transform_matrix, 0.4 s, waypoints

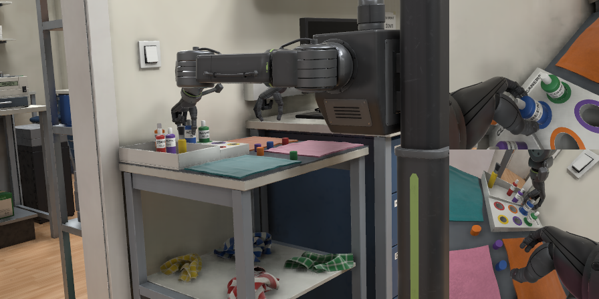R 513 -163 903, 0 1 -100, 76 64 1, 42, tips 13 12 105, 20 66 106, 5 67 105, -9 34 56, -18 33 50. L 675 44 878, 0 0 -100, -98 20 0, 49, tips 13 -8 104, 20 -70 105, 5 -70 105, -9 -33 56, -18 -33 50. Base. Camera -671 1260 1095, 69 -71 -15, -72 -69 -5
right matrix: -0.645 0.764 0.002 0.513 0.764 0.645 0.006 -0.163 0.003 0.005 -1.000 0.903; gripper: 0.042; thumb: 0.013 0.012 0.105; index: 0.020 0.066 0.106; middle: 0.005 0.067 0.105; ring: -0.009 0.034 0.056; little: -0.018 0.033 0.050
left matrix: -0.200 -0.980 0.002 0.675 -0.980 0.200 -0.002 0.044 0.002 -0.003 -1.000 0.878; gripper: 0.049; thumb: 0.013 -0.008 0.104; index: 0.020 -0.070 0.105; middle: 0.005 -0.070 0.105; ring: -0.009 -0.033 0.056; little: -0.018 -0.033 0.050
base: 0.000 0.000 0.000

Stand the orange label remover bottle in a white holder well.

right matrix: -0.645 0.764 0.002 0.513 0.764 0.645 0.004 -0.164 0.002 0.005 -1.000 0.903; middle: 0.005 0.066 0.105; ring: -0.009 0.033 0.055
left matrix: -0.217 -0.976 0.002 0.679 -0.976 0.217 -0.002 0.049 0.001 -0.003 -1.000 0.936; thumb: 0.013 -0.009 0.104; little: -0.018 -0.032 0.050
